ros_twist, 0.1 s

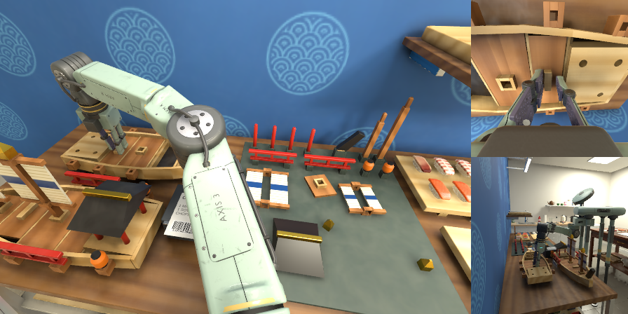R 541 632 77, 14 13 -98, -34 94 7, 24. Base. Head 29 40. Camera 230 40 499, 67 37 -64, 48 -88 0

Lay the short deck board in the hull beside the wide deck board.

twist: {linear: {x: -0.009, y: -0.001, z: 0.014}, angular: {x: 0.00, y: 0.00, z: 0.00}}
gripper: {position: 0.025}
cmd_vel: {linear: {x: 0.000, y: 0.000}, angular: {z: 0.00}}
head: {pan: 0.00, tilt: 0.00}
